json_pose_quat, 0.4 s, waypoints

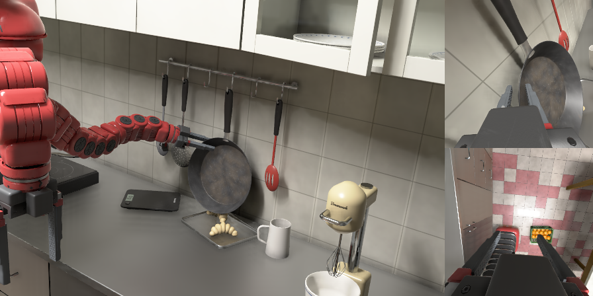R 655 -168 414, 0 0 -100, 0 -100 0, 80. L 228 893 266, 63 73 -26, 59 -67 -46, 28. Camera 1282 -584 862, -53 78 -32, 81 58 7
{"right": {"position": [0.655, -0.168, 0.414], "rotation": [0.001, 1.000, 0.000, -0.001], "gripper": 0.080}, "left": {"position": [0.228, 0.893, 0.266], "rotation": [0.382, -0.781, -0.146, -0.471], "gripper": 0.028}}

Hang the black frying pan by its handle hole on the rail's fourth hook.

{"right": {"rotation": [0.001, 1.000, 0.000, 0.000]}, "left": {"position": [0.213, 0.875, 0.272], "rotation": [0.381, -0.782, -0.146, -0.470]}}
